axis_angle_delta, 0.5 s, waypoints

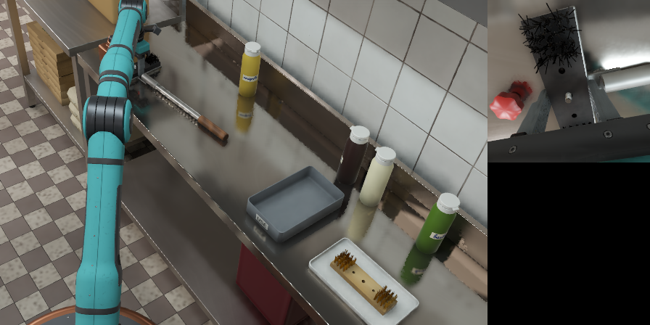R 387 906 24, 0 0 -100, 40 -91 0, 51. Camera 39 -733 1210, 32 64 -70, 93 -36 10

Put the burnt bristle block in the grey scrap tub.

position: 0.0 0.0 3.7; rotation: -0.72 0.69 -0.04 0.1; gripper: 4.1
